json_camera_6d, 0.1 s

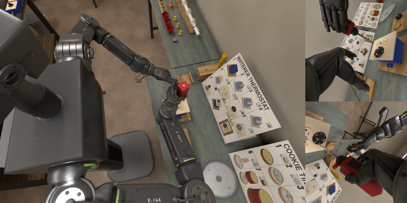R 144 -51 759, 83 -29 48, -53 -68 50, 35, tips 20 11 104, 17 61 106, 2 58 106, -10 56 102, -24 83 88. L 83 -117 889, 48 21 85, -80 -28 52, 81, tips 13 11 103, 20 -89 104, 5 -89 105, -8 -34 56, -18 -33 50. Base. Camera 953, -6 -40 -92
{"right": {"position": [0.144, -0.051, 0.759], "rotation": [-0.183, 0.670, 0.720, -0.528, -0.684, 0.503], "gripper": 0.035, "thumb": [0.020, 0.011, 0.104], "index": [0.017, 0.061, 0.106], "middle": [0.002, 0.058, 0.106], "ring": [-0.010, 0.056, 0.102], "little": [-0.024, 0.083, 0.088]}, "left": {"position": [0.083, -0.117, 0.889], "rotation": [-0.348, 0.937, -0.032, -0.804, -0.281, 0.524], "gripper": 0.081, "thumb": [0.013, 0.011, 0.103], "index": [0.020, -0.089, 0.104], "middle": [0.005, -0.089, 0.105], "ring": [-0.008, -0.034, 0.056], "little": [-0.018, -0.033, 0.050]}, "base": [0.000, 0.000, 0.000]}

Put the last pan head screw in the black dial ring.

{"right": {"position": [0.136, -0.066, 0.777], "rotation": [-0.186, 0.677, 0.712, -0.521, -0.682, 0.513], "gripper": 0.021, "thumb": [0.015, 0.038, 0.098], "index": [0.017, 0.049, 0.104], "middle": [0.003, 0.048, 0.103], "ring": [-0.011, 0.052, 0.101], "little": [-0.024, 0.083, 0.088]}, "left": {"position": [0.083, -0.116, 0.889], "rotation": [-0.349, 0.937, -0.031, -0.804, -0.282, 0.524], "gripper": 0.081, "thumb": [0.013, 0.011, 0.103], "index": [0.020, -0.089, 0.105], "middle": [0.005, -0.089, 0.105], "ring": [-0.008, -0.034, 0.056], "little": [-0.018, -0.033, 0.049]}, "base": [0.000, 0.000, 0.000]}
